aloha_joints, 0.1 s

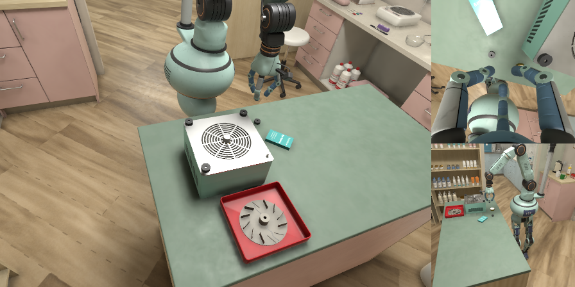R joints 88 20 116 6 44 100, 13 -431 1033, -1 0 -100, -98 21 1, 35, tips 0 -26 147, 22 12 146, -22 13 146. Torso joints 318. Base. Camera -414 -1051 1560, 28 62 -74, 94 -34 7
[1.538, 0.342, 2.023, 0.099, 0.774, 1.746, 0.25, 0.000, -0.026, 0.147, 0.022, 0.012, 0.146, -0.022, 0.013, 0.146, 0.318, 0.000, 0.000, 0.000]

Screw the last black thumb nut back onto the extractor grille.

[1.487, 0.355, 2.076, 0.119, 0.707, 1.297, 0.25, 0.000, -0.026, 0.147, 0.022, 0.013, 0.146, -0.022, 0.012, 0.146, 0.318, 0.000, 0.000, 0.000]
